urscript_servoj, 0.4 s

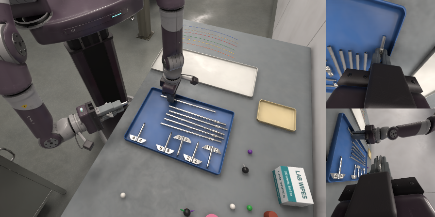R joints 20 62 52 53 -104 -93 -85, 431 -96 170, 10 99 0, -13 2 99, 9. L joints -8 54 35 83 -4 7 -134, 414 143 17, -1 1 -100, -56 83 1, 9. Torso joints 883. Base. Camera 829 -187 717, -46 32 -83, 57 82 0
servoj([0.3545, 1.0750, 0.9014, 0.9279, -1.8166, -1.6249, -1.4780]) # right
rq_move(229) # right
servoj([-0.1351, 0.9490, 0.6154, 1.4543, -0.0701, 0.1277, -2.3405]) # left
rq_move(230) # left
set_torso([0.883])
set_base([0.000, 0.000, 0.0000])

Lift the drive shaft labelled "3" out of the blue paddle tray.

servoj([0.3549, 1.0726, 0.9032, 0.9299, -1.8171, -1.6246, -1.4798]) # right
rq_move(255) # right
servoj([-0.1328, 0.8458, 0.6091, 1.5292, -0.0418, 0.1669, -2.3038]) # left
rq_move(255) # left
set_base([0.000, 0.000, -0.0001])
